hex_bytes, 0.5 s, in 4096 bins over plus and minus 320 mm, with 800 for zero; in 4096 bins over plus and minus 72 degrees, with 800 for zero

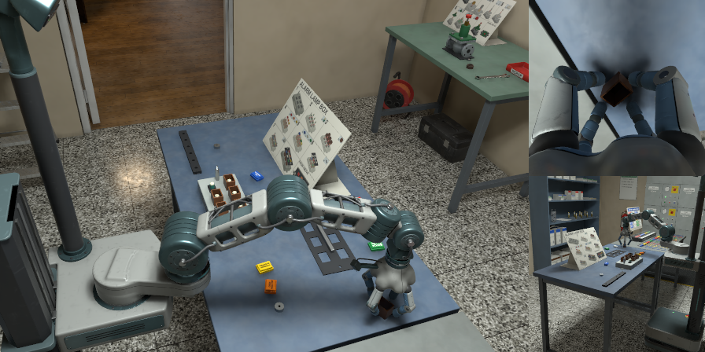R 353 1004 797, 0 100 0, 74 0 67, 56, tips 0 -38 157, 38 0 157, 0 37 157, -38 0 157. Base. Camera 1045, 2 60 80, 100 -3 0

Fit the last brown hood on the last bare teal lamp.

7FF80680B800800800CCA8008538007B28008008007AD80084A800803800800800
